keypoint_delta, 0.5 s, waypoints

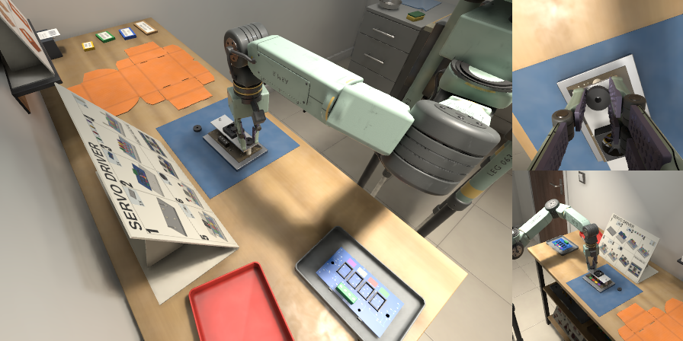R -15 480 493, 0 100 -1, -94 0 -33, 24. Base. Camera 564, 1 78 62, 100 -1 0

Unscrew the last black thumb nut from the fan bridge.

R500500500516500500484500504 B500500500
